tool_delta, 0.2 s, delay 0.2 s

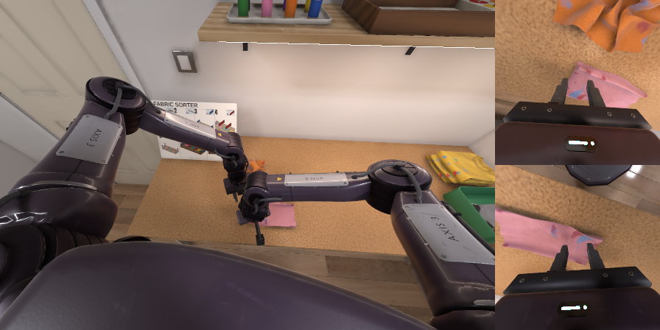R 19 660 219, -1 98 20, -95 5 -29, 36. L -26 661 305, 9 98 -17, 96 -4 28, 36. Base. Camera 728, 0 81 59, 100 0 0

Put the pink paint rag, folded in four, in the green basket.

R491535515506498527500 L502502515504496526500 B500500500
